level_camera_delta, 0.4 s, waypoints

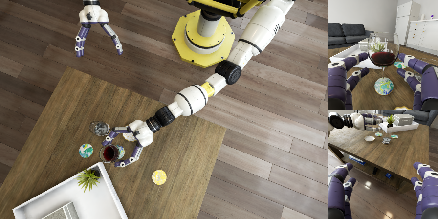R -384 978 558, 4 58 -81, -99 -7 -9, 202, tips 29 -117 235, 29 116 235, -29 116 235, -29 -116 235. L -277 1010 -20, -82 14 -56, -56 0 83, 102, tips 29 64 234, 29 -64 235, -29 -64 235, -29 64 235. Camera 1592, -1 98 21, 100 1 0

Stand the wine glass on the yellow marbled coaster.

R500500499500500500500i500500500m500500500 L501500500500500500483t500491500i500509500m500509500r500491500
